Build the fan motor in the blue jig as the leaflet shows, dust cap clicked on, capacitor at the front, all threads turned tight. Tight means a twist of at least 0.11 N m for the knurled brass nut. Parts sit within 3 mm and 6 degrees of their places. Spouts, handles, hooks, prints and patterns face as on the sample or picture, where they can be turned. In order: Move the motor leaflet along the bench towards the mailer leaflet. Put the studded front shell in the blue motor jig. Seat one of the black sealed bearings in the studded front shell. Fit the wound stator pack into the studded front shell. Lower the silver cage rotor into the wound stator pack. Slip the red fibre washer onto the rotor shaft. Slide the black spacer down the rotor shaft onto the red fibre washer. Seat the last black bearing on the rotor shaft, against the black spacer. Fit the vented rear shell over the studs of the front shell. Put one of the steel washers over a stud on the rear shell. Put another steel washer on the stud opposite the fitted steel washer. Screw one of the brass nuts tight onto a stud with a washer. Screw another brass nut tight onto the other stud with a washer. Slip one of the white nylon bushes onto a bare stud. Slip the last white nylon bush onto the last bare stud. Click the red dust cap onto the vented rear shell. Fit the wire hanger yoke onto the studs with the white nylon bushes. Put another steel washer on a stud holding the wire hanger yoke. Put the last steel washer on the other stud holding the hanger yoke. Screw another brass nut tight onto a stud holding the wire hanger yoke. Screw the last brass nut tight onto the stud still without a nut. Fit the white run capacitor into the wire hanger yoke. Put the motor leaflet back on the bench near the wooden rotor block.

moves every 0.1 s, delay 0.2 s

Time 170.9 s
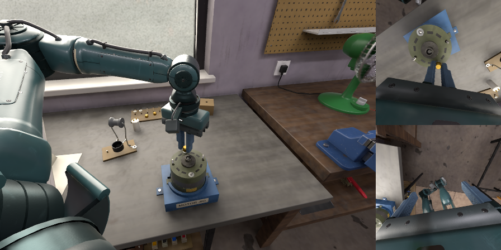C538 R598564262500600501558500418110e627530195 L498588335500600499418500557015e424522334

L500499500500559500500e499504501
L500499500500559500500
L500499500500560500500e499501500
L500499500500560500500
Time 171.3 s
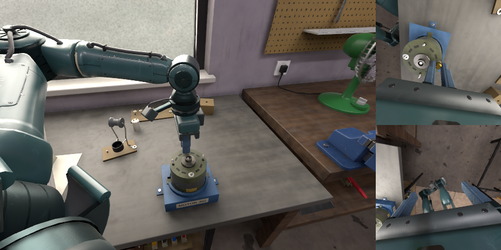C538 R598564262500600501558500418110e627530195 L498588335500600499491501600015e423524335

L500499500500560500500
L500499500500559500500e499503501
L500499500500559500500
L500499500500559500500e499500500
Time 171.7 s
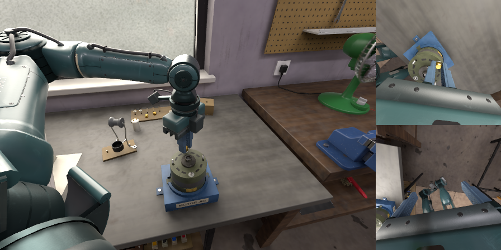C538 R598564262500600501558500418110e627530195 L498587335500600499570501572015e423525335

L500499500500560500500
L500499500500560500500
L500499500500560500500e499501500
L500499500500560500500
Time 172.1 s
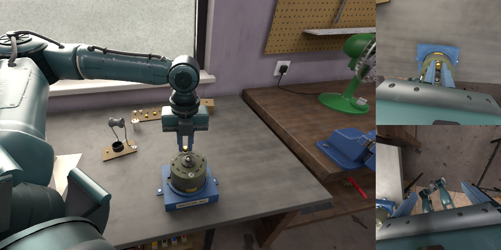C538 R598564262500600501558500418110e627530195 L498588335500600499600500495015e423526335

L500499500500560500500
L500499500500552500510
L500499500500513500506e499500500
L500499500500469500500
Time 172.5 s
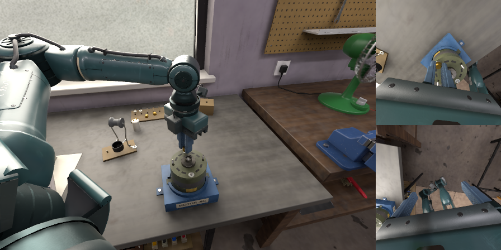C538 R598564262500600501558500418110e627530195 L498588335500600499561500421015e423528335

L500500500500445500500e499495499
L500501500500441500500
L500501500500439500500
L500500500500440500500e500496499
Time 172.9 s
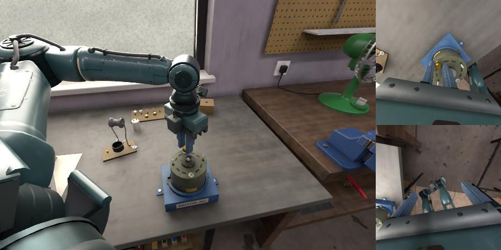C538 R598564262500600501558500418110e627530195 L498588336500600500576500435021e423527335

L500500500500440500500
L500500500500441500500
L500500500500440500500e499495499
L500500500500440500500
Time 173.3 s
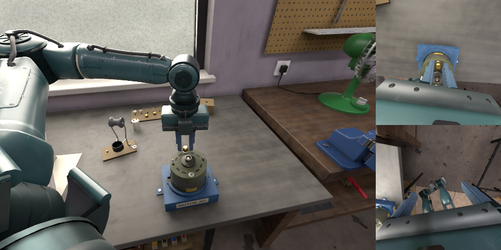C538 R598564262500600501558500418110e627530195 L498587336500600500599500516021e423526335

L500500499500440500500
L500500500500440500500e499496499
L500500500500440500500
L500500500500440500500
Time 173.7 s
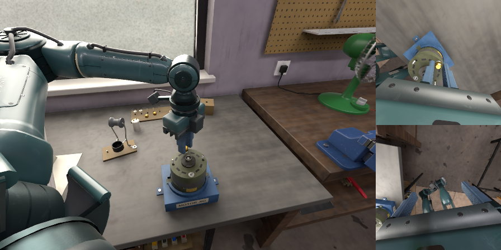C538 R598564262500600501558500418110e627530195 L498588336500600500552501585021e423525335

L500500500500440500500e499496499
L500500501500440500500
L500499500500441500500
L500500500500441500500e499495499
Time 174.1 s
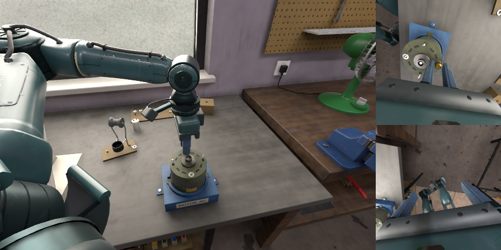C538 R598564262500600501558500418110e627530195 L498588336500600500469500595021e423523334

L500500500500440499500
L500500500500439499500
L500500500499441500500e501496499
L500500500499441500500
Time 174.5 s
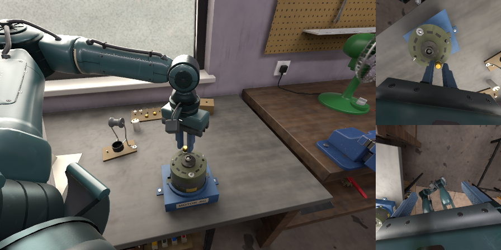C538 R598564262500600501558500418110e627530195 L498588336500600500408500539021e424521334

L500500500500441500500
L500500500500440500500e502495499
L500500500500440500500
L500500500500444500500
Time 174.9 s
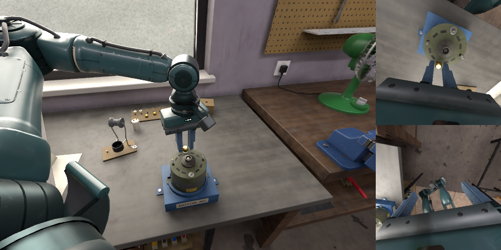C538 R598564262500600501558500418110e627530195 L498588336500600499410500456021e424520334

L500500500500465500500e501496499
L500500500500486500500
hold
hold
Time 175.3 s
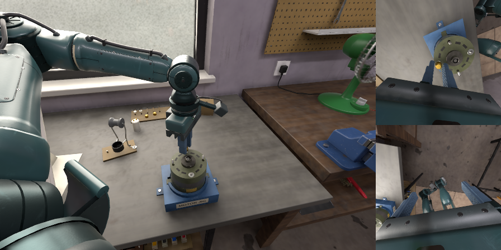C538 R598564262500600501558500418110e627530195 L498588336500600499462499407021e424518333

L500500500500524500479
L500500500500548500500
L500500500500559500500e499504501
L500500501500560500500
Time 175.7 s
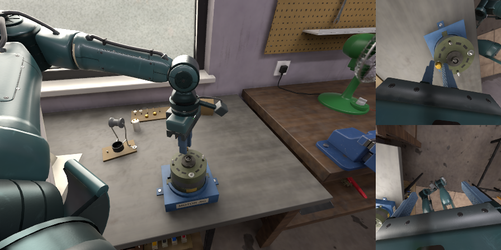C538 R598564262500600501558500418110e627530195 L498588336500600499454500411020e424519333

L500500501500560500500
L500500501500560500500e500504501
L500500501501559500500
L500500501501560500500
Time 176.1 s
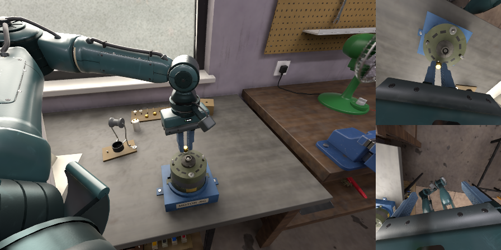C538 R598564262500600501558500418110e627530195 L498588336500600499403500477014e424521334

L500500500500560500500e499504501
L500500500500560500500
L500500500500559500500e498501500
L500500500500560500500
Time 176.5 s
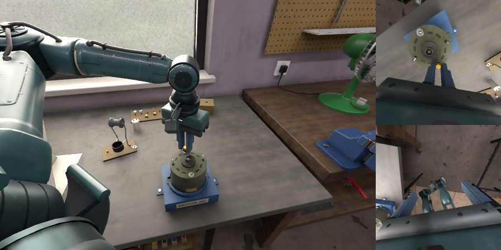C538 R598564262500600501558500418110e627530195 L498588336500600499419500559014e424523334

L500500500500560500500
L500500500500560500500e500504501
L500500500500559500500
L500500500500559500500e499500500
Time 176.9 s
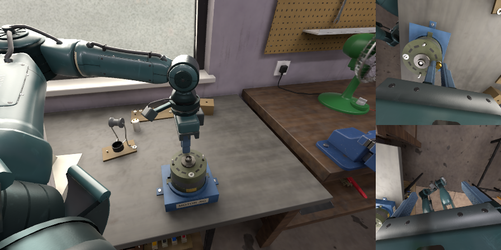C538 R598564262500600501558500418110e627530195 L498588336500600499491501600014e423524335

L500500500500560500500
L500500500500561500500
L500500500500560500500
L500500500500559500500e498501500
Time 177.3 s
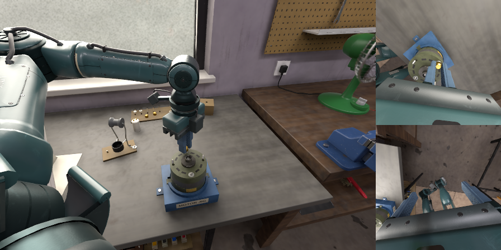C538 R598564262500600501558500418110e627530195 L498588336500600499570501572014e423525335

L500500500500559500500
L500500500500559500500
L500500500500559500500e499504501
L499500500500560500500
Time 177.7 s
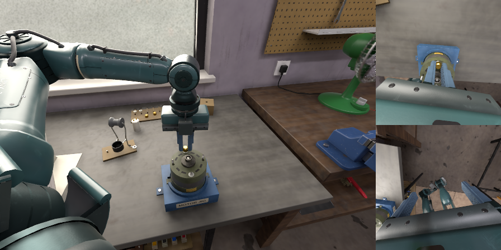C538 R598564262500600501558500418110e627530195 L498587336500600499600500494014e423526335

L499500500500560500500e499501500
L499500500500553500510
L500500500500511500507
L500500500500469500500
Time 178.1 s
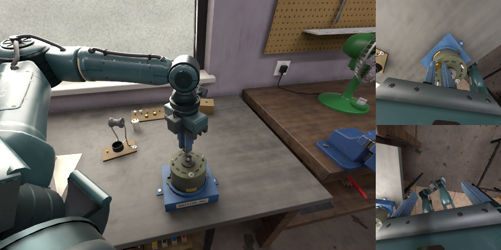C538 R598564262500600501558500418110e627530195 L498588336500600499560500420014e423528336

L500499500500445500500e500496499
L500500500500441500500
L500500500500440500500
L500500500500440500500e500496499
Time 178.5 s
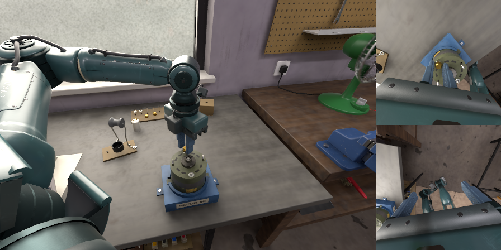C538 R598564262500600501558500418110e627530195 L498588336499600499576500435021e423528335

L500500500500440500500
L500499500500440500500
L500500500500441500500e500496499
L500500500500441500500
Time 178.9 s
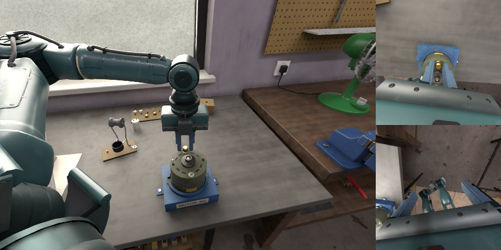C538 R598564262500600501558500418110e627530195 L498588336500600499599500517021e423526335

L501500500500440500500
L500500500500441500500e500495499
L500500500500440500500
L500500500500439500500
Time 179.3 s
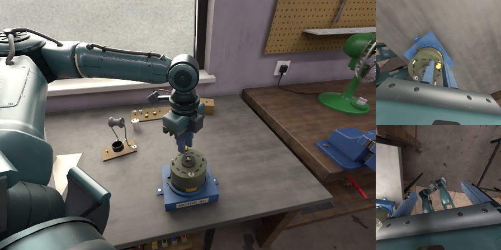C538 R598564262500600501558500418110e627530195 L498587336500600499553501585021e423525335

L500500500500439500500e501495499
L500500500500440500500
L500500500500441500500
L500500500499440500500e499496499
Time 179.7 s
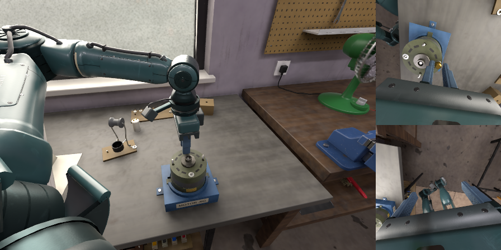C538 R598564262500600501558500418110e627530195 L498588336500600500469500595021e423523334

L500500500500440500500
L500500500500440500500
L500500500500440500500e500496499
L500500500500439499500
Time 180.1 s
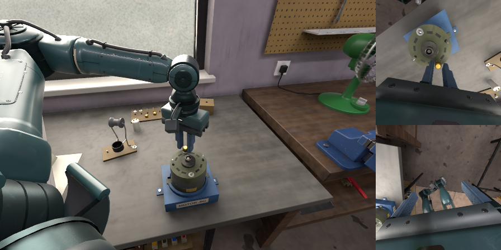C538 R598564262500600501558500418110e627530195 L498588336500600499408500540021e424521334

L500500500500440500500
L500500500500441500500e502495499
L500500500500441500500
L500500500500448500479
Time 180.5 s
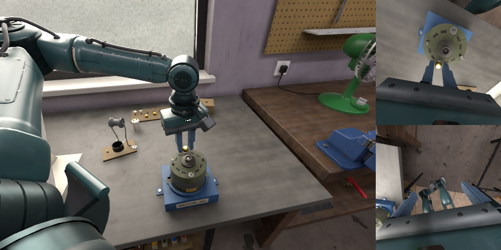C538 R598564262500600501558500418110e627530195 L498588336500600500410500455021e424520334

L500500500500487500500e499497499
L500500500500531500500
L500500500500555500500
L500500500500559500500e499504501
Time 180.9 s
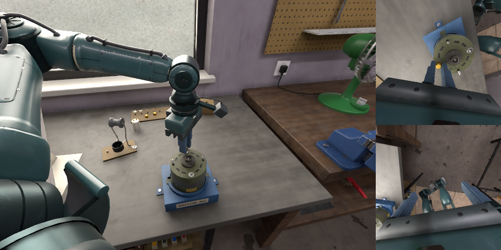C538 R598564262500600501558500418110e627530195 L498588336500600499451499413015e424519333

L500500500500560500500
L500500500500560500500
L500500500500560500500e499504501
L500500500500560500500
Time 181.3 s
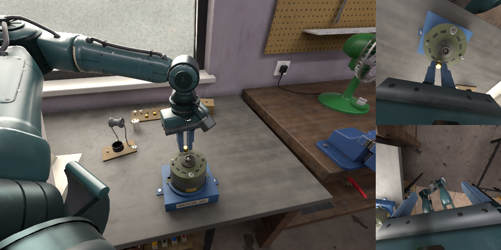C538 R598564262500600501558500418110e627530195 L498588336500600500403500476014e424520334

L500500500500560500500
L500500500500560500500e498502500
L500500500500560500500
L500500500500560500500
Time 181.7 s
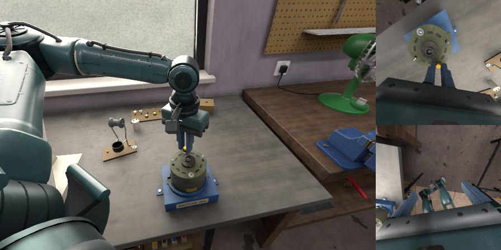C538 R598564262500600501558500418110e627530195 L498588336500600499418500558014e423523334

L500500500500561500500
L500499500500559500500e500503501
L500499500500560500500
L500499500500559500500e499500500
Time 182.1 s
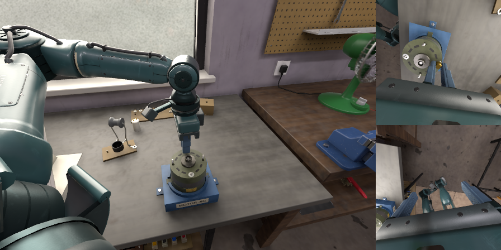C538 R598564262500600501558500418110e627530195 L498588336500600499491501600014e423524335

L500499500500560500500
L500499500500560500500
L500499500500559500500e498501500
L500499500500559500500
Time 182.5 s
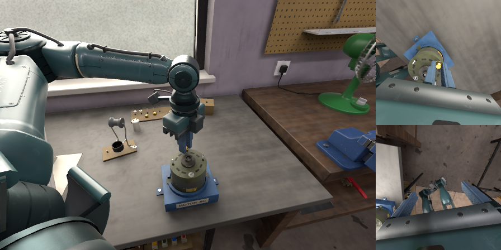C538 R598564262500600501558500418110e627530195 L498588336500600499570501572014e423525335

L500499500501560500500
L500499500500560500500e499503501
L500499500500559500500
L500499500500560500500
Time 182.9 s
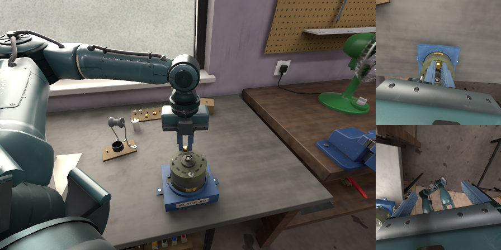C538 R598564262500600501558500418110e627530195 L498588335500600499600500494014e423526335

L500499500500560499500e499500499
L500499500500557499500
L500499500500537500500
hold
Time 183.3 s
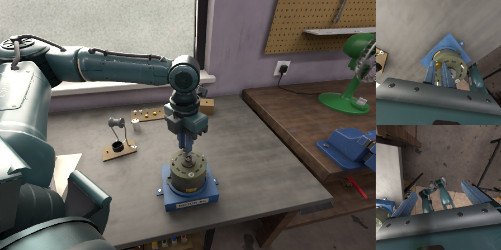C538 R598564262500600501558500418110e627530195 L498588336500600499561500421014e423528335

hold
L500499500500500500500
hold
L500499500500496500510
L500499500500476500507
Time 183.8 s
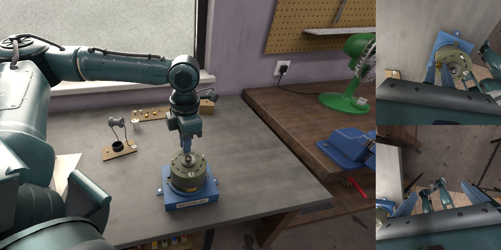C538 R598564262500600501558500418110e627530195 L498588336500600499533499406014e423528335

L500500500500454500500
L500501500500443500500e500498500
L500500500500441500500
L500500500500441500500e500495499
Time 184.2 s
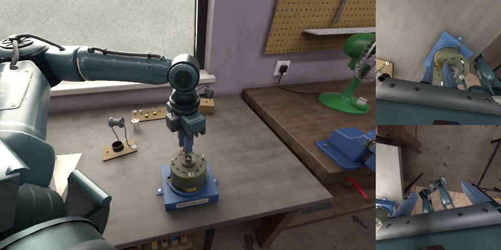C538 R598564262500600501558500418110e627530195 L498587336500600499561500421021e423528336

L500500500500440500500
L500500500500440500500
L500500500500441500500e500496499
L500500500500441500500
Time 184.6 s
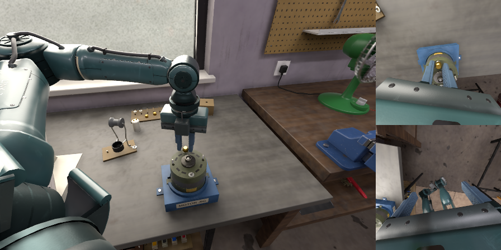C538 R598564262500600501558500418110e627530195 L498588336500600499600500495021e423526335

L500499500500441500500
L500500499499440500500e499495499
L500501500499440500500
L500500500500441500500
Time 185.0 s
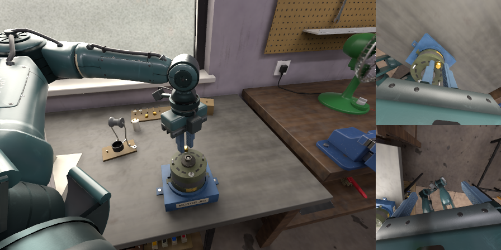C538 R598564262500600501558500418110e627530195 L498587336500600500569500572021e423525335

L500500500500440500500e500497499
L500500500500440500500
L500500500500440500500
L500500500500440500500e500495499
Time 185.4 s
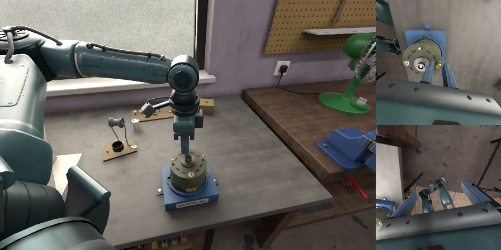C538 R598564262500600501558500418110e627530195 L498588336500600499491501600021e423524335

L500500500500440500500
L500499500499441500500
L500500500499441500500e500495499
L500500501500440500500
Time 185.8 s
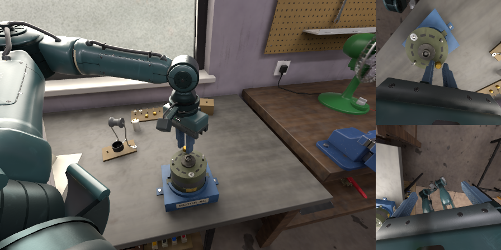C538 R598564262500600501558500418110e627530195 L498588336500600500418500558021e424522334

L500500500500440500500
L500500500500441500500e499494498
L500500500500441500500
L500499500500441500500
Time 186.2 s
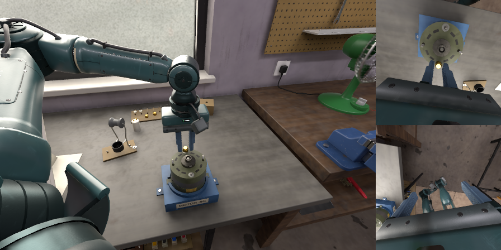C538 R598564262500600501558500418110e627530195 L498588336500600499403500476021e424521334

L500500500500448500479
L500500500500488500500e500499500
L500500500500531500500
L500500500500555500500e498501500
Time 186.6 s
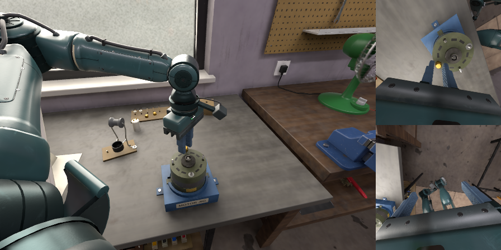C538 R598564262500600501558500418110e627530195 L498588336500600499451499413021e424519333

L500500500500560500500
L500500500501561500500
L500500500500559500500
L500500500500559500500e499503501
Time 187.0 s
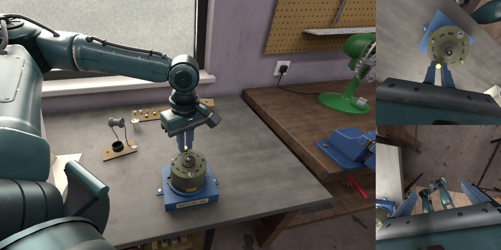C538 R598564262500600501558500418110e627530195 L498588336500600499410500456014e424520334

L500500500500560500500
L500500500500560500500
L500500500500561500500e499502500
L499500500500559500500
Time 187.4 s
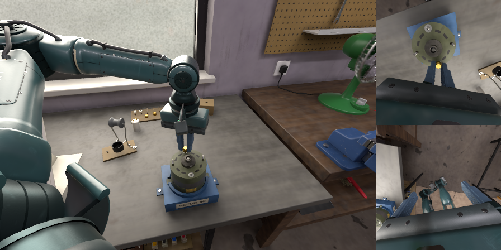C538 R598564262500600501558500418110e627530195 L498588336500600500408500539014e424522334

L499500500500559500500
L499500500500559500500
L499500500500560500500e500501500
L500500500500560500500
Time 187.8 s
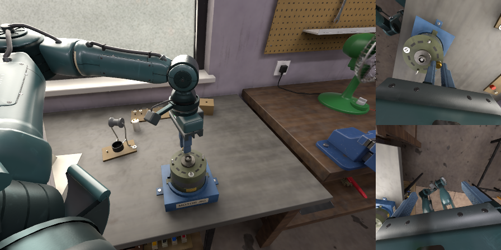C538 R598564262500600501558500418110e627530195 L498588336500600499470501595014e423524334

L500500500501559500500
L500500500501560500500
L500500500500560500500e501501501
L500500500500560500500
